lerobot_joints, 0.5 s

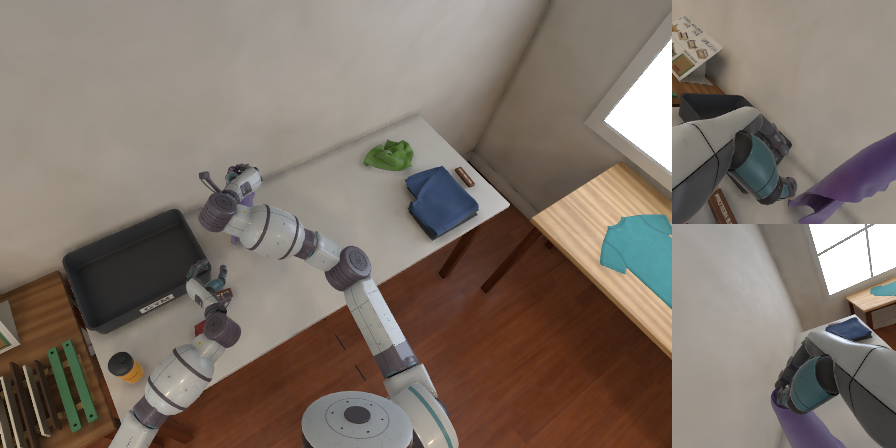R joints 133 10 -60 66 8 -115 134, 995 -110 483, 84 -10 -53, -12 -99 0, 0, tips 22 47 153, 30 64 155, 6 58 154. L joints 116 49 -71 122 23 -73 146, 837 84 268, 66 -65 -38, -70 -71 -1, 40, tips 22 -28 153, 30 -89 154, 6 -89 155. Torso joints 273. Base. Camera 142 183 1546, 41 -36 -84, -55 -83 8
{"right_j1.pos": 133.3, "right_j2.pos": 10.1, "right_j3.pos": -59.6, "right_j4.pos": 66.3, "right_j5.pos": 8.3, "right_j6.pos": -114.7, "right_j7.pos": 134.2, "right_grip.pos": 0, "right_thumb_x.pos": 21.9, "right_thumb_y.pos": 47.0, "right_thumb_z.pos": 153.4, "right_index_x.pos": 29.8, "right_index_y.pos": 64.2, "right_index_z.pos": 155.0, "right_middle_x.pos": 5.8, "right_middle_y.pos": 58.1, "right_middle_z.pos": 153.6, "left_j1.pos": 116.5, "left_j2.pos": 48.8, "left_j3.pos": -71.2, "left_j4.pos": 122.1, "left_j5.pos": 23.4, "left_j6.pos": -72.6, "left_j7.pos": 145.8, "left_grip.pos": 34, "left_thumb_x.pos": 21.6, "left_thumb_y.pos": -28.0, "left_thumb_z.pos": 153.0, "left_index_x.pos": 29.6, "left_index_y.pos": -88.7, "left_index_z.pos": 154.2, "left_middle_x.pos": 6.0, "left_middle_y.pos": -88.8, "left_middle_z.pos": 154.8, "t1.pos": 273.3, "forward.pos": 0.0, "left.pos": 0.0, "turn_left.pos": 0.0}

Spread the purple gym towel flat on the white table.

{"right_j1.pos": 133.3, "right_j2.pos": 10.1, "right_j3.pos": -59.5, "right_j4.pos": 66.4, "right_j5.pos": 8.3, "right_j6.pos": -114.7, "right_j7.pos": 134.2, "right_grip.pos": 0, "right_thumb_x.pos": 24.8, "right_thumb_y.pos": 73.9, "right_thumb_z.pos": 142.1, "right_index_x.pos": 28.7, "right_index_y.pos": 45.7, "right_index_z.pos": 147.0, "right_middle_x.pos": 6.5, "right_middle_y.pos": 51.7, "right_middle_z.pos": 149.7, "left_j1.pos": 114.7, "left_j2.pos": 44.3, "left_j3.pos": -74.5, "left_j4.pos": 114.4, "left_j5.pos": 22.8, "left_j6.pos": -63.5, "left_j7.pos": 141.4, "left_grip.pos": 38, "left_thumb_x.pos": 21.6, "left_thumb_y.pos": -25.1, "left_thumb_z.pos": 153.0, "left_index_x.pos": 29.7, "left_index_y.pos": -90.6, "left_index_z.pos": 154.2, "left_middle_x.pos": 6.0, "left_middle_y.pos": -90.8, "left_middle_z.pos": 153.9, "t1.pos": 273.0, "forward.pos": 0.0, "left.pos": -0.1, "turn_left.pos": 0.0}
